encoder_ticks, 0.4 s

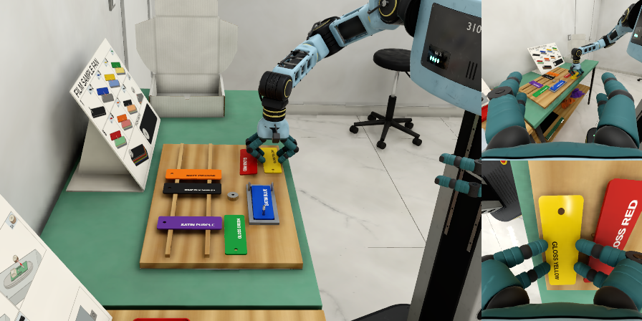R joints 8 61 -32 113 54 -83 60, 372 -311 14, 0 0 -100, 92 -40 0, 32, tips 19 -24 109, 19 24 109, -19 25 110, -19 -24 109. L joints 5 118 -45 115 26 73 130, 354 279 315, 23 -97 -7, -97 -22 -7, 112, tips 19 66 131, 19 -66 131, -19 -66 131, -19 66 131. Torso joints 802. Base. Camera 1024 788 719, -40 -78 -48, -90 44 3
2143,2741,1679,3334,2668,1106,2725,32,19,-24,109,19,24,109,-19,25,110,-19,-24,109,2109,3385,1531,3356,2341,2884,3527,112,19,66,131,19,-66,131,-19,-66,131,-19,66,131,802,0,0,2048

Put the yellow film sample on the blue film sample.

2295,2591,1621,3326,2628,945,2792,18,19,-10,100,19,4,96,-19,5,97,-19,-4,95,2109,3385,1531,3355,2341,2885,3527,112,19,66,131,19,-66,131,-19,-66,131,-19,66,131,802,0,0,2048
